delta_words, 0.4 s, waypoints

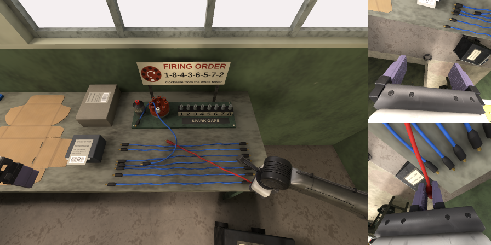R 277 644 116, 4 100 -3, 59 0 81, 14. L -404 372 83, 0 100 0, 100 0 0, 94. Base. Head 0 58. Camera 710, 0 85 53, 100 0 0

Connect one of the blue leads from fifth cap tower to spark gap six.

R right 7 up 4 away 157 tipaway 1 ccw 26 tipleft 1 close 14 L right 0 B500500500
